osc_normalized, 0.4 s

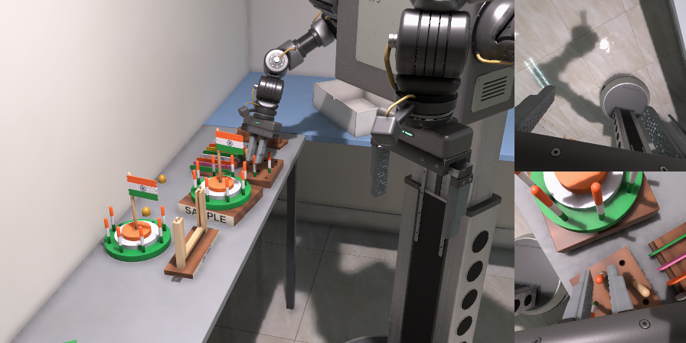R 128 -522 85, 38 13 -91, 33 -94 0, 20. L 496 394 505, 0 0 -100, 0 -100 0, 110. Base. Camera 1019 827 908, -49 -73 -47, -83 56 -2

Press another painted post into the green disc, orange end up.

[0.000, 0.000, -0.002, 0.000, 0.000, 0.000, 1.00, 0.000, 0.000, 0.000, 0.000, 0.000, 0.000, -1.00, 0.000, 0.000, 0.000]
